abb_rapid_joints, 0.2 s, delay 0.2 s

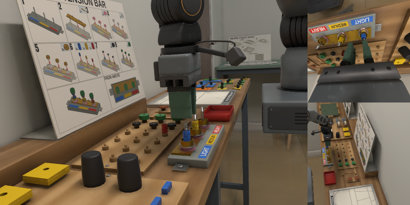R joints -57 33 98 0 50 58, 319 404 83, 0 0 -100, 2 100 0, 22. Torso joints 483. Camera 182 906 202, 36 -91 -19, -93 -35 -8
MoveAbsJ [-57.3,32.9,97.6,-0.1,49.7,58.3], vmax, fine, tool0;
g_MoveTo 22.2;
Set_torso [483.2];

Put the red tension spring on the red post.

MoveAbsJ [-47.7,32.3,103.6,-0.2,44.4,48.8], vmax, fine, tool0;
